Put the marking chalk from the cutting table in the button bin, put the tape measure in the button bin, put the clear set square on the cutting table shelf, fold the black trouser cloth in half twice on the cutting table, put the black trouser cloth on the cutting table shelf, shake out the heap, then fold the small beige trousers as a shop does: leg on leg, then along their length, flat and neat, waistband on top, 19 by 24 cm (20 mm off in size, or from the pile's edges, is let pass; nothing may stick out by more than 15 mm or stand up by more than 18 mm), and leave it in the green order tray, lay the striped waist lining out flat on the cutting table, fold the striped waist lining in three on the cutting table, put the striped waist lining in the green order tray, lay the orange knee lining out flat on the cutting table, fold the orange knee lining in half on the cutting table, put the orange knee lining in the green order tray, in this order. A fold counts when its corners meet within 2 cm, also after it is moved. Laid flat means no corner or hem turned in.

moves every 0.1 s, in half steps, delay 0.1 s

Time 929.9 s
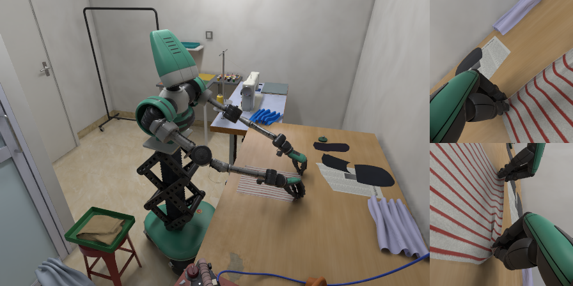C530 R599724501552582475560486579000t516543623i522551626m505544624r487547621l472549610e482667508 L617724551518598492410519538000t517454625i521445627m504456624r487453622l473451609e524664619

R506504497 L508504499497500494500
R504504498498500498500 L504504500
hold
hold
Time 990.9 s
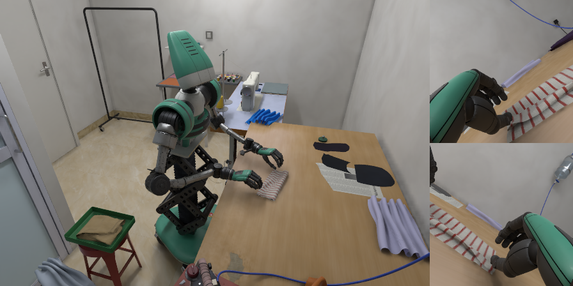C530 R551719516568569475565428477022t515528624i521565626m504565626r488566621l473567609e431691487 L585718559554568451450573546021t515472624i521435625m504435625r487435621l472433609e501696664

R490480505505500510500 L493480507509500509500
R494488503503500506500 L495488507505502506500
L496496502
hold
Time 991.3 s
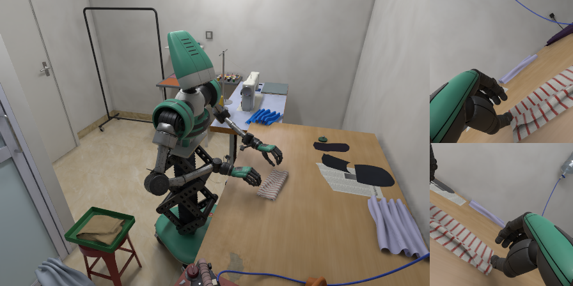C530 R549716517563574478570433475022t515528624i521565626m504565626r488566621l473567609e430690485 L584715560550574455446567550021t515472624i521435625m504435625r487435621l472433609e509690671

hold
L502498496505498506500t500503500i500497500m500497501r500497500l501497500
L505496493509494511500t500508500i500491500m500492501r500491500l501491500
L507494489512492517500t500512500i500488500m500488500r500488500l500488500
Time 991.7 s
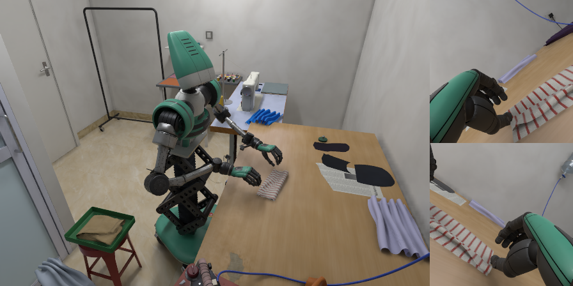C530 R549716517563574478570433475022t515528624i521565626m504565626r488566621l473567609e430690485 L583715560548575455445566551022t515472625i521435625m504434625r487434621l472432609e511689671

L509496487516492520500
L509494487519490524500
L509494487519490524500
L508494485519490524500
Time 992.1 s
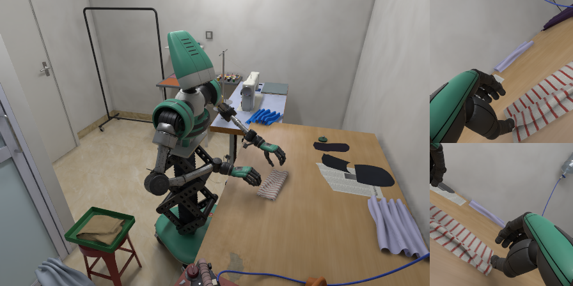C530 R549716517563574478570433475022t515528624i521565626m504565626r488566621l473567609e430690485 L585714558539586467433551553045t515483625i521423625m504423625r487422621l472421610e521685668

L508496485519492524500
L509502489519492524500e540490460
L507510491519492524500e534490460
L507516493517492524500
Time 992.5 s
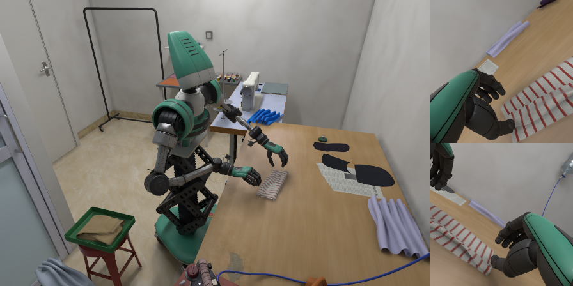C530 R549716517563574478570433475022t515528624i521565626m504565626r488566621l473567609e430690485 L586714556525595482422531554046t515484624i521423625m504422625r487422621l472421610e530684659

L508520495517492524500
L506518497512492521500
L504512498510494515500
hold
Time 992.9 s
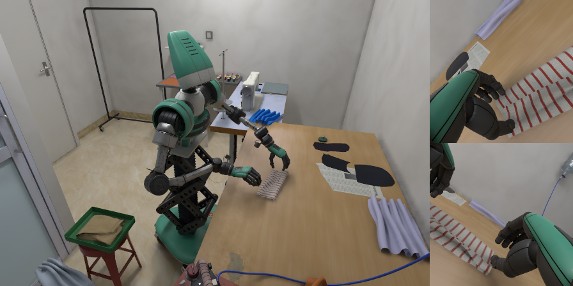C530 R549716517563574478570433475022t515528624i521565626m504565626r488566621l473567609e430690485 L587718555510599494416512552046t515484624i521423625m504422625r487422621l472421610e534683651

L500500500502500502500
hold
hold
L500504500
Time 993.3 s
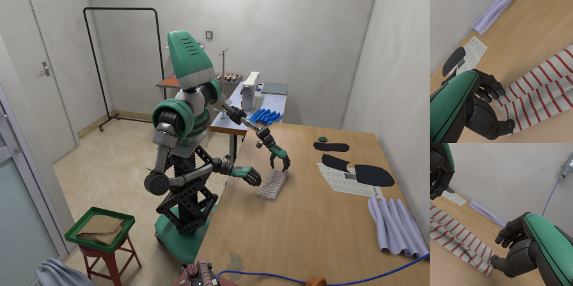C530 R549716517563574478570433475022t515528624i521565626m504565626r488566621l473567609e430690485 L587719555505600497414506551046t515484624i521423625m504422625r487422621l472421610e535683650

L500508500
L500512500
L500516500
L500518500
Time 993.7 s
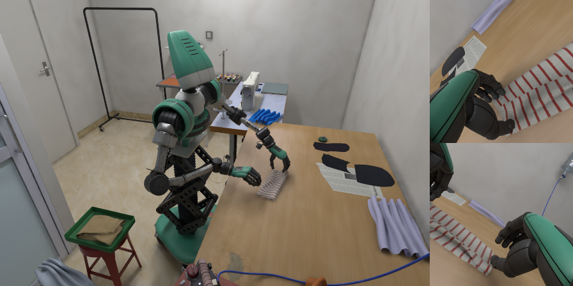C530 R549716517563574478570433475022t515528624i521565626m504565626r488566621l473567609e430690485 L587720555505600497414506551046t515484624i521423625m504422625r487422621l472421610e535683650

L500518500
L500514500
L500510500
hold
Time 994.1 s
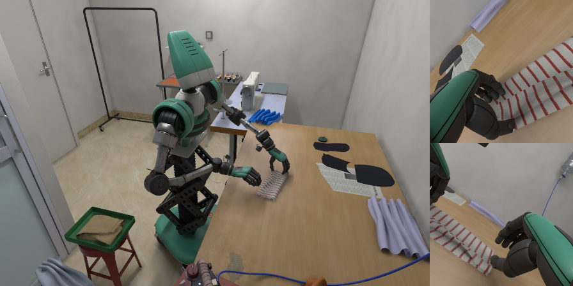C530 R549716517563574478570433475022t515528624i521565626m504565626r488566621l473567609e430690485 L587724555505600497414506551046t515484624i521423625m504422625r487422621l472421610e534684649

hold
hold
L500500500
L500502500
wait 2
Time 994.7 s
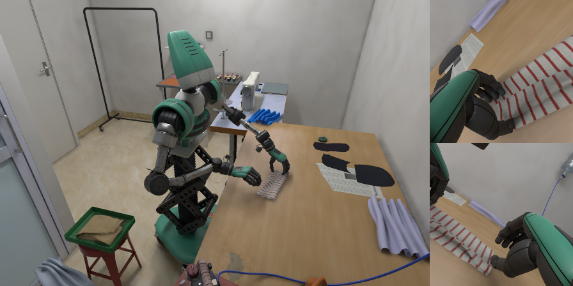C530 R549716517563574478570433475022t515528624i521565626m504565626r488566621l473567609e430690485 L587725555505600497414506551046t515484624i521423625m504422625r487422621l472421610e534684649

hold
L500502502
hold
hold
L500500500
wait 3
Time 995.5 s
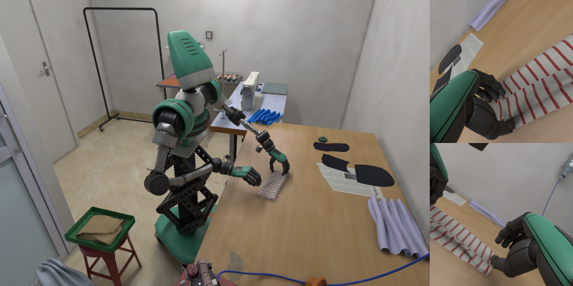C530 R549716517563574478570433475022t515528624i521565626m504565626r488566621l473567609e430690485 L587726555505600497414506551046t515484624i521423625m504422625r487422621l472421610e533684649

L500502500
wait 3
L500500500
L500502500
hold
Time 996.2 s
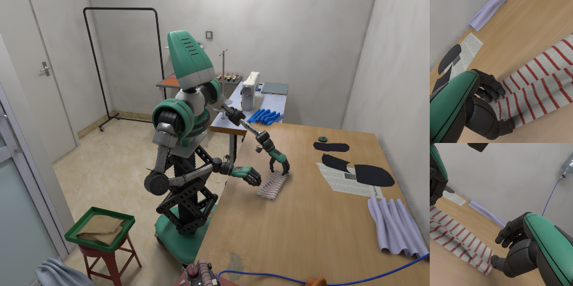C530 R549716517563574478570433475022t515528624i521565626m504565626r488566621l473567609e430690485 L587726555505600497414506551046t515484624i521423625m504422625r487422621l472421610e533684649

hold
L500502500
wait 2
L502504498t500505500i500495500m500495500r500495500l500495500
L504504498t500513500i500489500m500490500r500489500l500489499
L506504497500500502500t501514499m500490500
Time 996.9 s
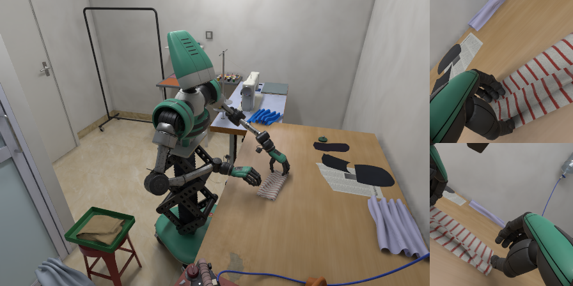C530 R549716517563574478570433475022t515528624i521565626m504565626r488566621l473567609e430690485 L587726555505600497414506551048t515485624i521422625m504422625r487421621l472420610e533684649

L506504497t501514499
L506504497t501510499
L504502496500500500500
L504502496
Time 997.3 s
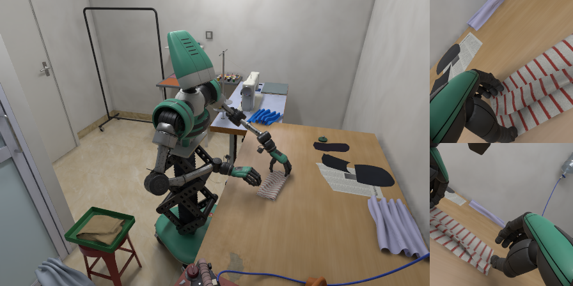C530 R549716517563574478570433475022t515528624i521565626m504565626r488566621l473567609e430690485 L589726554504600497414505551069t515497624i521412625m504413625r487411621l472410609e534684648

L504502498t500502500
L504502500t500495501i500502500m500501500r500504500l500504501
L502502500t500487501i500505500m500503500r500506500l500506501
Lt501481501i500508500m500504500
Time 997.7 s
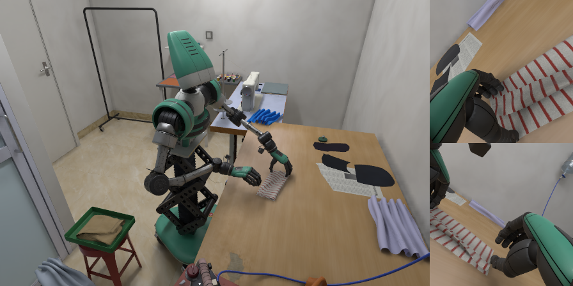C530 R549716517563574478570433475022t515528624i521565626m504565626r488566621l473567609e430690485 L589727554504600497414505551074t515501624i521413625m504412625r487412621l472410609e534684647

R500500500 Lt501481500i500507500m500505500r500504500
L502502500500500500500t501489500i500505500m500505500r500505500l500504500
Li500504500m500506500r500507500l500507500
Li500504500m500506500r500508500l500508500
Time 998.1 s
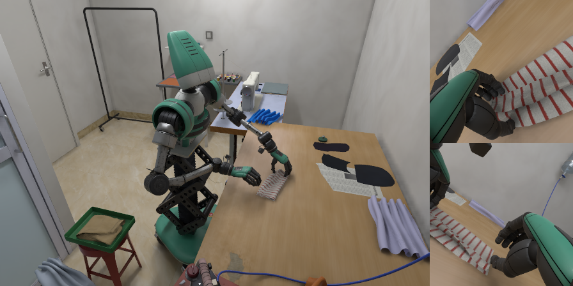C530 R549716517563574478570433475022t515528624i521565626m504565626r488566621l473567609e430690485 L589726554504600498414504551049t515483624i521421625m504417625r487418621l472417610e534684647

Lr500507500l500506500
Li500502500m500503500r500505500l500505500
Li500502500m500503500r500504500
Ll500503500
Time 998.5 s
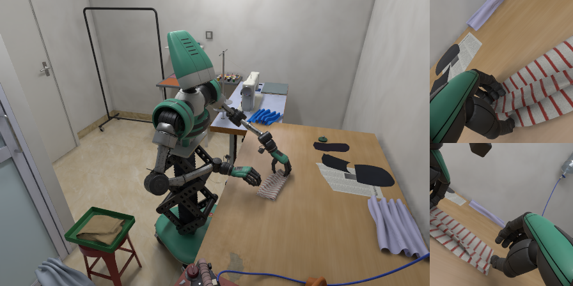C530 R549716517563574478570433475022t515528624i521565626m504565626r488566621l473567609e430690485 L589726554504600498414504551044t515483624i521424625m504423625r487427621l472425610e534684647

Lr500502500
Lt500499500i500501500m500501500r500502500l501502500
Li500501500m500501500
L500502502500500498500t499500500i500499500m500499500r500498500l500499500
L498500502497500494500t500502500i500496500m500496500r500493500l500493500
L498498502495500490500t500504500i500494500m500495500r500489500l500489500
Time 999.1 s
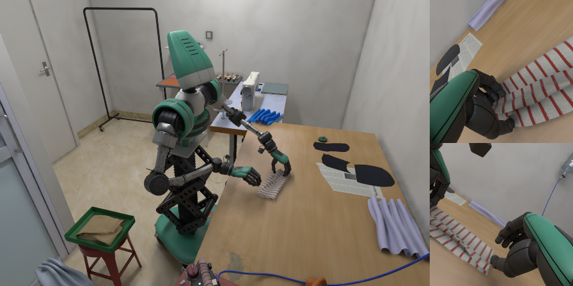C530 R549716517563574478570433475022t515528624i521565626m504565626r488566621l473567609e430690485 L589726554504600497414505551041t515482624i521426625m504426625r487431621l473429610e534684647

L498498502493500489500m500496500
L496496502493500487500t500504500
L492496505493500489500t500504500
L487498507495500492500
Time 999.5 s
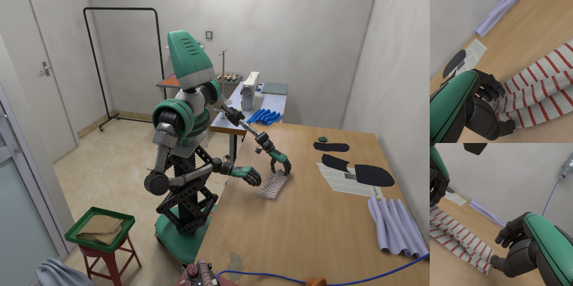C530 R549716517563574478570433475022t515528624i521565626m504565626r488566621l473567609e430690485 L589726554513599493415515551049t515485624i521421625m504421625r487420621l473418610e532685650

L485500510
hold
L496500502
Lt499502500
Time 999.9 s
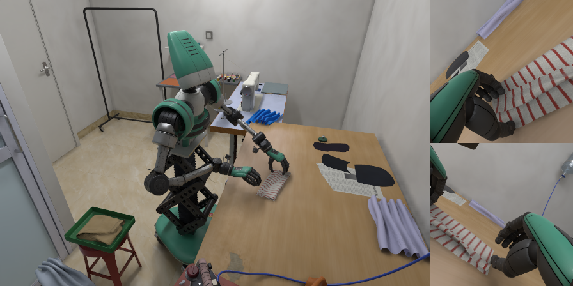C530 R549716517563574478570433475022t515528624i521565626m504565626r488566621l473567609e430690485 L587725555515598491416518551051t515486624i521421625m504421625r487420621l473418610e530686653

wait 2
L502498500500500502500t500495500i500505500m500505500r500505500l500503500
L502492500
L504486498502500504500i500505500r500505500
L504482498502500504500t500496500i500505500m500505500r500505500l500503500e515490492
